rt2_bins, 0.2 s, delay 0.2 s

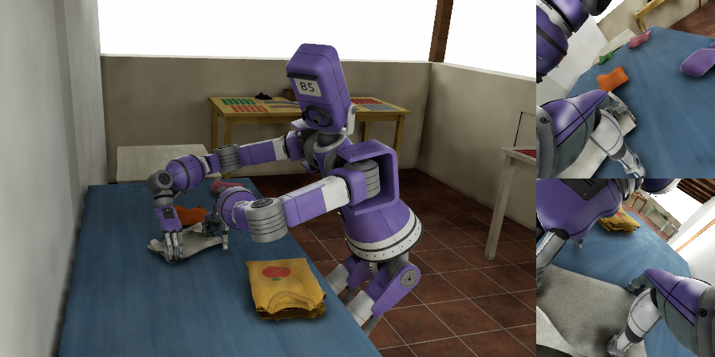R 572 -91 822, 3 -2 -100, -22 97 -2, 95, tips 15 -7 123, 21 103 125, 4 103 125, -12 103 122. L 417 -117 826, 0 -2 -100, -22 97 -2, 95, tips 15 9 124, 21 -98 127, 4 -104 125, -13 -104 122. Base. Camera 689 1336 1560, -27 -91 -32, -96 27 5

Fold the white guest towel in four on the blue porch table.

0 128 128 127 128 128 128 10 128 128 128 128 128 128 128 128 128 128 128 128 129 127 130 128 128 128 1 128 128 128 128 128 128 128 128 128 128 128 128 128 128 128
